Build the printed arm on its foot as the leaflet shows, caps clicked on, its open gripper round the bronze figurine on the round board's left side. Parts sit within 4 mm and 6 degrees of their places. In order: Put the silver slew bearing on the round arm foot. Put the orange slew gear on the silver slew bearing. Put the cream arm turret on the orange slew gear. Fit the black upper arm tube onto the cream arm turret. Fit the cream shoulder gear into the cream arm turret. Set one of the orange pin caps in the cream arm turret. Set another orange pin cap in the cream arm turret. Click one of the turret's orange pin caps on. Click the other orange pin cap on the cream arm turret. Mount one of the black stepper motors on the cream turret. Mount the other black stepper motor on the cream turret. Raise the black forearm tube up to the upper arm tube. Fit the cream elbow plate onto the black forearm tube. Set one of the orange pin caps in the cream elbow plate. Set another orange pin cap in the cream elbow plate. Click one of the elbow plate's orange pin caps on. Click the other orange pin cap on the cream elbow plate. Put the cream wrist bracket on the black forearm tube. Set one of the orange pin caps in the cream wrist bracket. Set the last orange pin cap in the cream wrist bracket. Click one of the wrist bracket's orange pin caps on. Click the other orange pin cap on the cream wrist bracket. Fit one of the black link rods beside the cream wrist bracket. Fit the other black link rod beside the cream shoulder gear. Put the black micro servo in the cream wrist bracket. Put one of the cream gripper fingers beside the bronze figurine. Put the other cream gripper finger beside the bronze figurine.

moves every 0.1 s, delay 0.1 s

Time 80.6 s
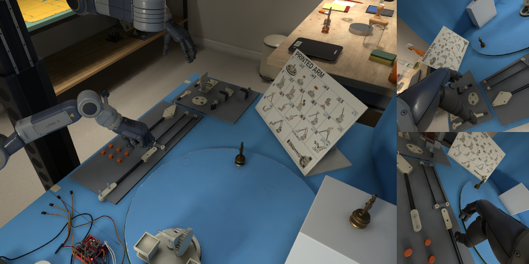C540 R449682447503600502600497505034t515522624i524571625m506571625r490540566l479539559e353653414 L479641532500600500414500551096t515512623i521394624m504394625r487393622l472396602e464578475

R505502509500518500500
R504501508499514500500
hold
hold
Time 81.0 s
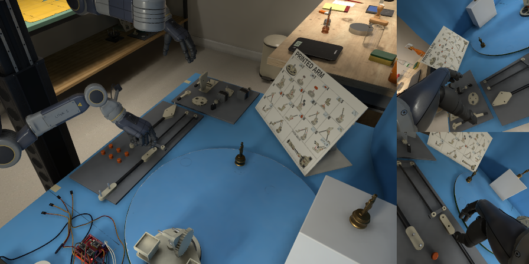C540 R452682451503600500598498482034t515522624i524571625m506571625r490540566l479539559e360653414 L480641532500600500414500551096t515512623i521394624m504394625r487393622l472396602e464578475

hold
hold
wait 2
R499500499
hold
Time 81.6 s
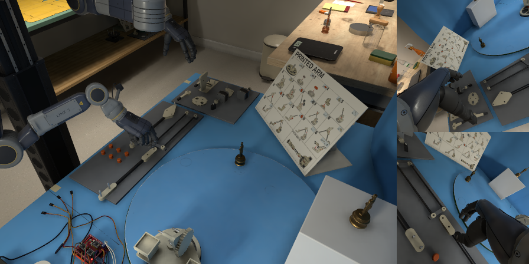C540 R452682450503600500598497483034t515522624i524571625m506571625r490540566l479539559e359653415 L479641532500600500414500551096t515512623i521394624m504394625r487393622l472396602e464578475

R499500500
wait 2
R502503504500509500500
R504507508500516501500
R506509510500518501500
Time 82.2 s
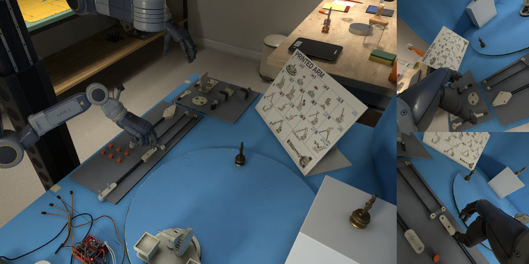C540 R452683451502600500596498474034t515522624i524571625m506571625r490540566l479539559e364652414 L479641532500600500414500551096t515512623i521394624m504394625r487393622l472396602e464578475

R506510509500518501500
R505510508500516501500
R503509507500514501500
R502506505500510501500
